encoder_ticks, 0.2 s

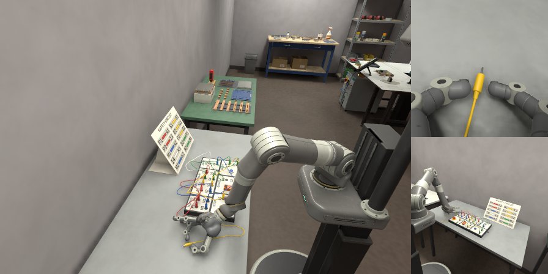R joints -34 62 -22 121 -2 -68 120, 635 199 871, 68 41 -61, 61 -78 15, 22, tips 0 -24 158, 30 125 157, 0 22 160, -30 125 157. Torso joints 874. Base. Camera 492 886 1844, 10 -85 -51, -99 -13 2
1659,2750,1800,3422,2023,1273,3419,22,0,-24,158,30,125,157,0,22,160,-30,125,157,874,0,0,2048

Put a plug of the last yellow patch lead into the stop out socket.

1657,2755,1800,3422,2031,1271,3413,13,0,-20,158,30,125,157,0,17,160,-30,125,156,874,0,0,2048
